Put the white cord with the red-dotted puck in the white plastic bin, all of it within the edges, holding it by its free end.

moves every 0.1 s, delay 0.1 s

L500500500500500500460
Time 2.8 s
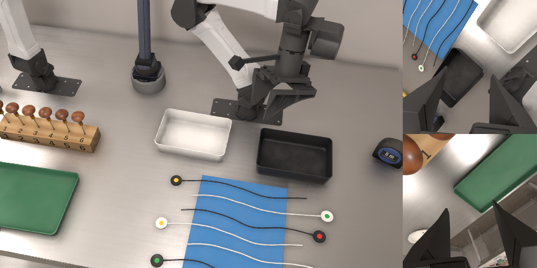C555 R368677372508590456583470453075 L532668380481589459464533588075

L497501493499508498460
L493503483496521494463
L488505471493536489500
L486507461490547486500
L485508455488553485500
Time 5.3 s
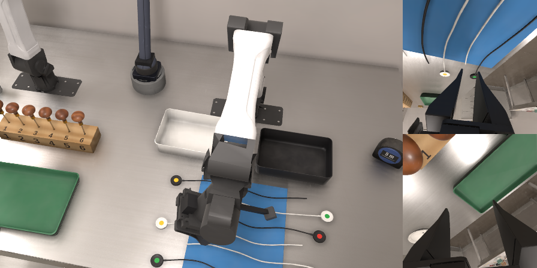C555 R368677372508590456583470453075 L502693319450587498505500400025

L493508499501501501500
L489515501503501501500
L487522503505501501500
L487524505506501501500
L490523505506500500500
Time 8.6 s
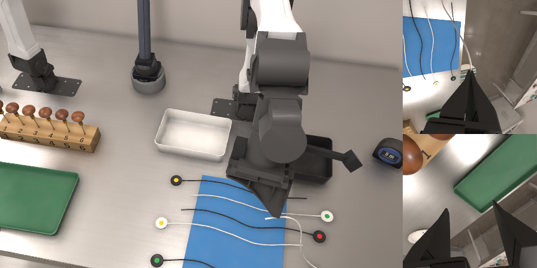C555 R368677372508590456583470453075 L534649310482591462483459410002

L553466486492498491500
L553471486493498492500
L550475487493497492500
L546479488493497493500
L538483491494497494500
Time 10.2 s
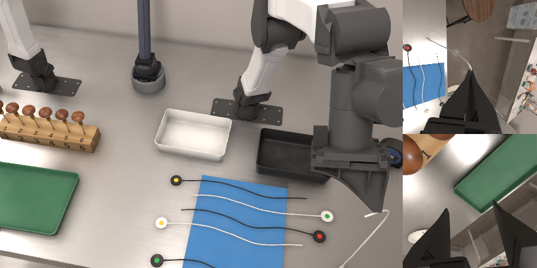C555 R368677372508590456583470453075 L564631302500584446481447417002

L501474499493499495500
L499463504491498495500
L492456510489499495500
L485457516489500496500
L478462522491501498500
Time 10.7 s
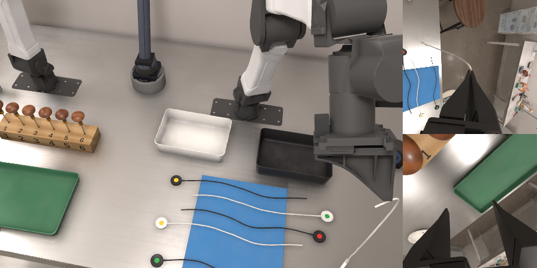C555 R368677372508590456583470453075 L564622303505579439479441422002

L474469528493501500500
L467479535496501502500
L462490543499502505500
L456499549501503507500
L452502554502504509500
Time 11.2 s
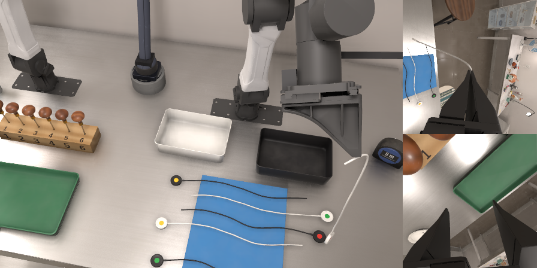C555 R368677372508590456583470453075 L551611314501573432478433429002

L446504560503505511500
L443502563502505513500
L442501565501506514500
L443501566500507516500
L444501566501507517500
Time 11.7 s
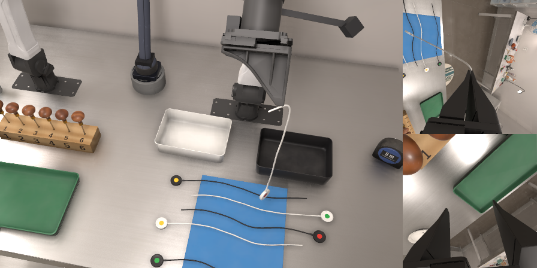C555 R368677372508590456583470453075 L527611338481572433484430430002

L445502567503508518500
L446503565505508519500
L448503564507508519500
L451504562509508517500
L454504558510508515500
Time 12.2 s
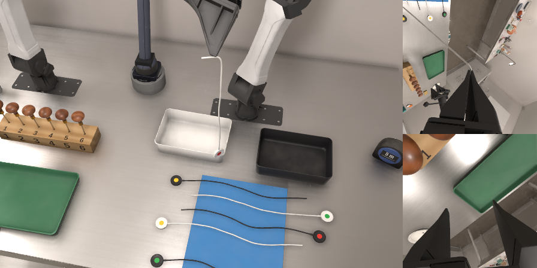C555 R368677372508590456583470453075 L502611365452565441493430429002

L464504546510506511500
L480504528507503506500
hold
hold
hold
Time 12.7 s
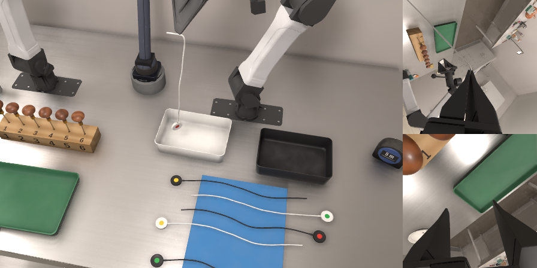C555 R368677372508590456583470453075 L490612379439563452496437423002

hold
hold
L500500500500500500500
hold
hold
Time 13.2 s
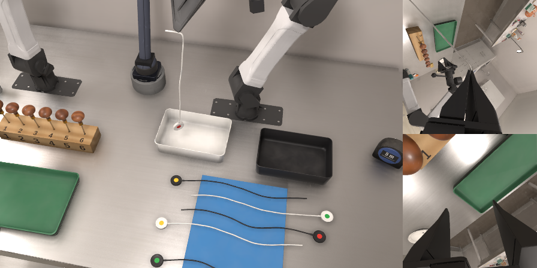C555 R368677372508590456583470453075 L490612379439563453497438422002

hold
hold
hold
hold
hold
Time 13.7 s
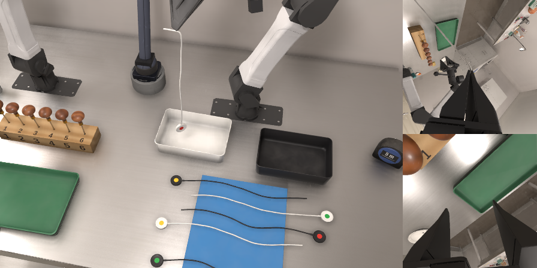C555 R368677372508590456583470453075 L490612380439563453496438422002

hold
hold
hold
hold
hold
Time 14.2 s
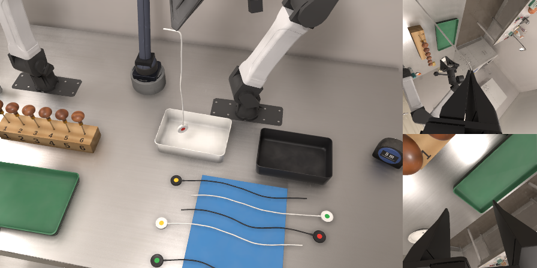C555 R368677372508590456583470453075 L490612380439563453496438422002

hold
hold
hold
hold
hold
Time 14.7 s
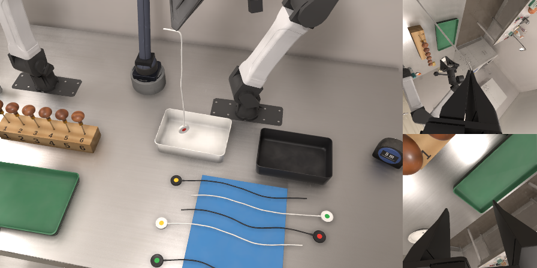C555 R368677372508590456583470453075 L490612380439563453496438422002

hold
L497502503501500500500
L495504506502500501500
L493507509505499501500
L491510511506499501500
L489513512508498501500
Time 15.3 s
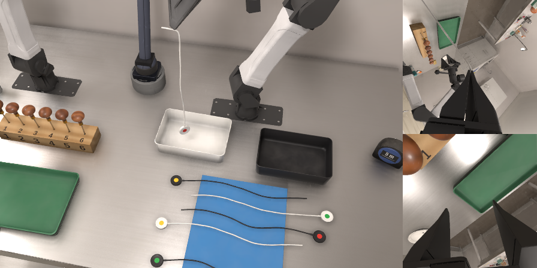C555 R368677372508590456583470453075 L489613381438563454497440420002

L488516513509498500500
L488518513509498499500
L487520514509499498500
L487523514509499498500
L487524514508500498500
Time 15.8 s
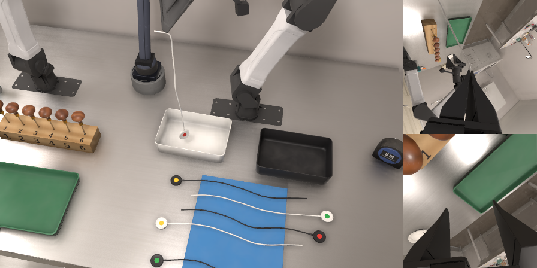C555 R368677372508590456583470453075 L485619387439569460499449414002

L487527513507500498500
L490527511506500498500
L505523507504500498500
L523517503502500498500
L537514499499500498500
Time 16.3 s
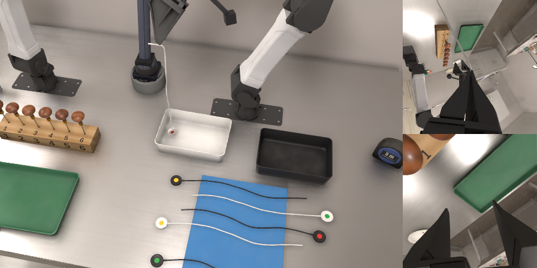C555 R368677372508590456583470453075 L483629390444575465499457410002

L544516494497498496500
L547521487494497491500
L548525480493495488500
L551530478492495485500
L554535481493495483500
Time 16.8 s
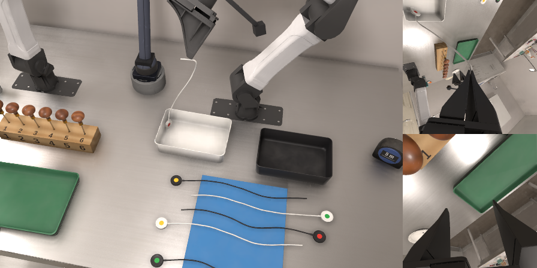C555 R368677372508590456583470453075 L499636387449576460496452412002

L552541487495496483500
L548546493498496484500
L537552503502497487500
L522556512506499491500
L502555516510501497500
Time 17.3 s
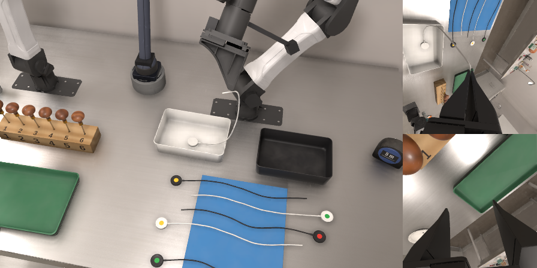C555 R368677372508590456583470453075 L519652381471582451490447416002

L484551516513502501500
L466543514514502505500
L454537511514502506500
L446532507514503506500
L444531502514503506500
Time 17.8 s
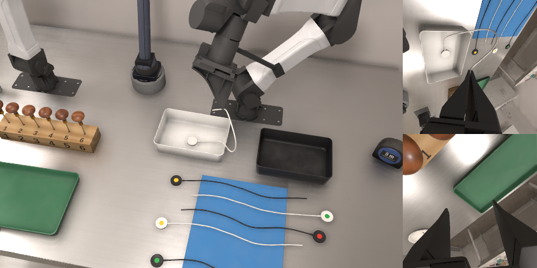C555 R368677372508590456583470453075 L513671386470589465488460409002

L445530499513503507500
L447531498512502507500
L452533497510501506500
L460538496509500504500
L475543497507500502500
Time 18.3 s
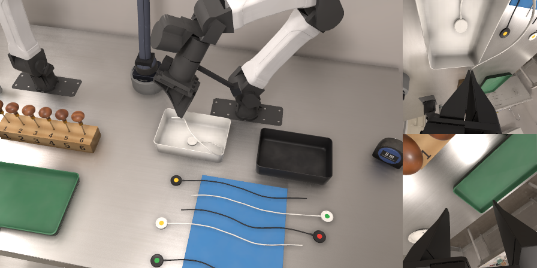C555 R368677372508590456583470453075 L491683386462590481489475404002

L490546500506500502500
L500544504505500501500
L504539507504500501500
L503526505
hold
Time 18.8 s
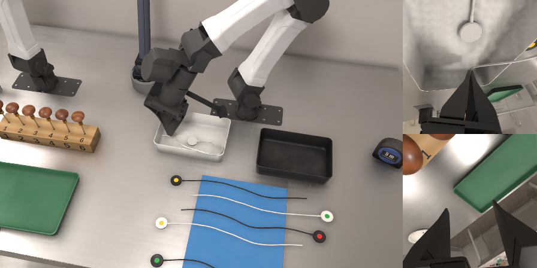C555 R368677372508590456583470453075 L484700387459590489491484402002

hold
hold
hold
hold
L502501507504504499500
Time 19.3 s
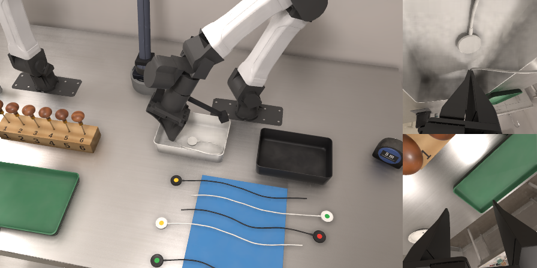C555 R368677372508590456583470453075 L485703387458590489491484402002

L503498515508508500500
L503496521512512500500
L500494523513513502500
L496494521512512503500
L495495518511510503500
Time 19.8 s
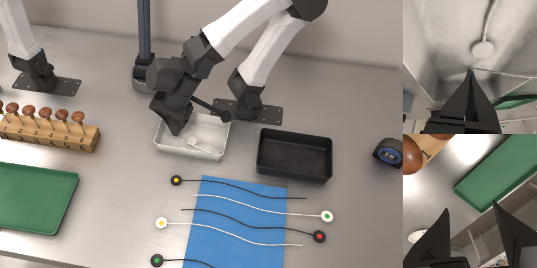C555 R368677372508590456583470453075 L487703394460592505479496402002

L496496511507507502500
hold
L497498501
hold
hold
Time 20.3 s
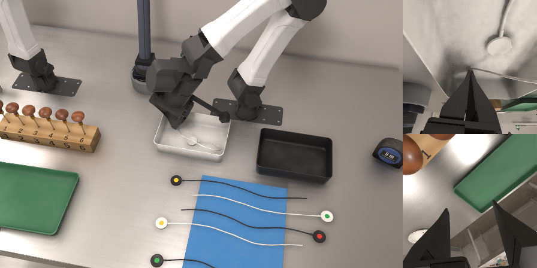C555 R368677372508590456583470453075 L486703399460590517470505405002

hold
hold
hold
hold
hold
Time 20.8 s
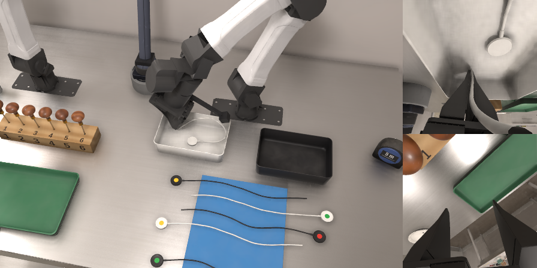C555 R368677372508590456583470453075 L486703399460590517470505405002

hold
L498483497498498502500
L499468496495496503500
L500454494492494504500
L501448494490492504500
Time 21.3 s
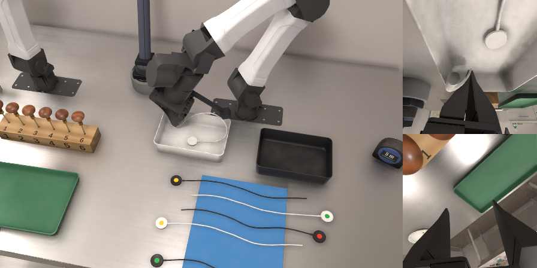C555 R368677372508590456583470453075 L486697398458590514473502404002

L503445495490491503500
L504442495491491503500
L505438493491490503500
L504435491491490503500
L505434490492490503500
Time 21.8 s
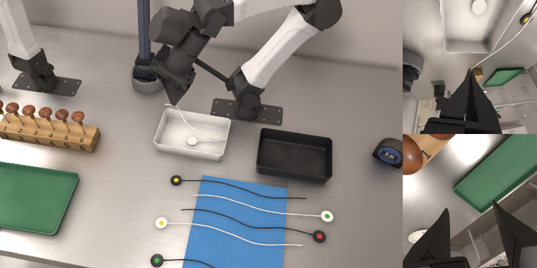C555 R368677372508590456583470453075 L487674395452588496485488402002

L506436491493491503500
L505439492494491503500
L503441494495492503500
L500446494496492504500
L498452496496493504500
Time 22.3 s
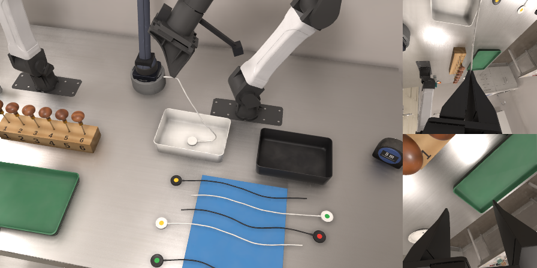C555 R368677372508590456583470453075 L488648392449584482499478402002

L497458497497494505500
L496464499497495505500
L495470500498496505500
L493476501498497505500
L491481502499498504500
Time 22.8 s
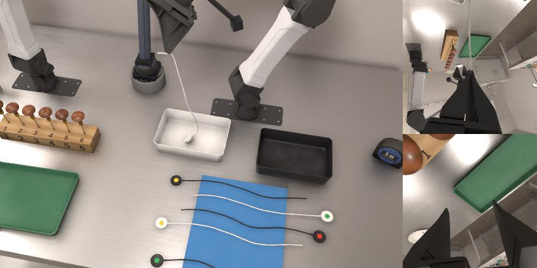C555 R368677372508590456583470453075 L486632391444579475508475403002

L491485504500498503500
L490488504501499503500
L491490504
L494493502
hold
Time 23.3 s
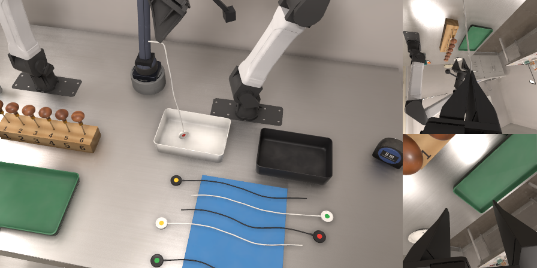C555 R368677372508590456583470453075 L482627392441577475510476403002

hold
hold
hold
hold
hold
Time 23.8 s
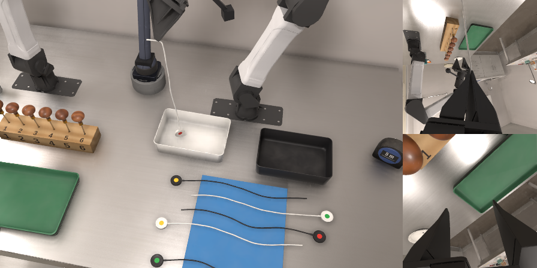C555 R368677372508590456583470453075 L481627393441577475510476403002

hold
hold
hold
hold
hold
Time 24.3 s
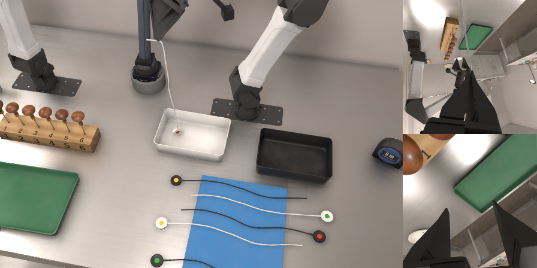C555 R368677372508590456583470453075 L481627393441577475510476403002

hold
hold
hold
hold
hold
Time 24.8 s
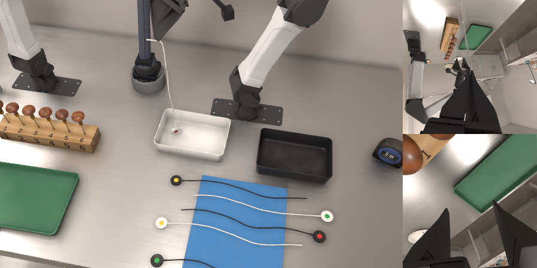C555 R368677372508590456583470453075 L481627393441577475510476403002

hold
hold
hold
hold
hold
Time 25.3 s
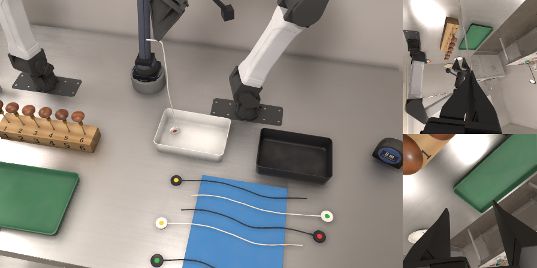C555 R368677372508590456583470453075 L481627393441577475510476403002

hold
hold
hold
hold
L499499503501499500500
L498500505502498501500
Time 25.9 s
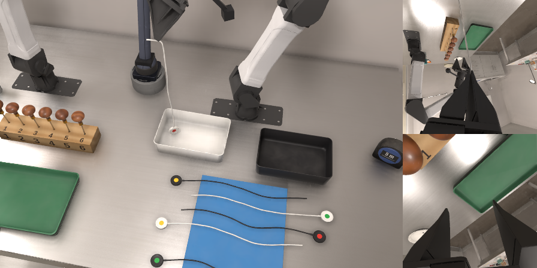C555 R368677372508590456583470453075 L481627393441577475510476403002

L497501507503498501500
L497502508503498500500
L497503508503498500500
L497503508503498500500
L497504508503499500500
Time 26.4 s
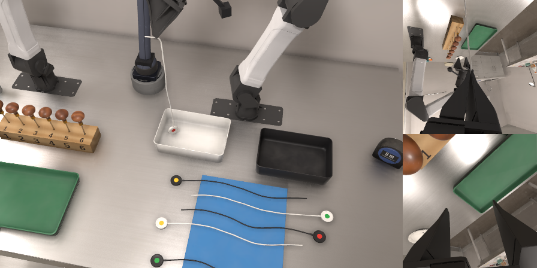C555 R368677372508590456583470453075 L480627396440577477512481403002

L496506509503499500500
L496507509
L498507508500499501500
L511506503497499502500
L527506497495499502500
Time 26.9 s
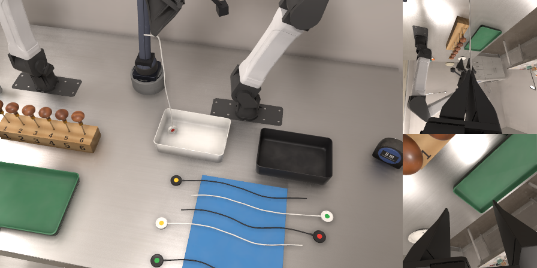C555 R368677372508590456583470453075 L479629399440577479513483402002

L542508492494499501500
L548513489492498499500
L552521482489496494500
L553528476487495490500
L554532472487494485500
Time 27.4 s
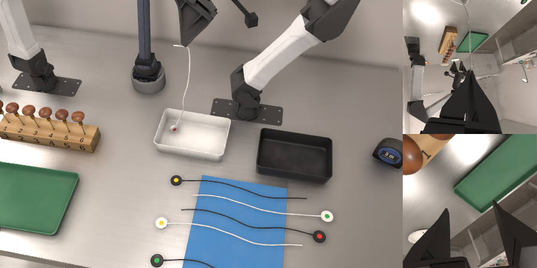C555 R368677372508590456583470453075 L495634395440575470513473405002

L556536470488494482500
L551543475491494480500
L543550483495496481500
L529555500502500485500
L514557512507502490500
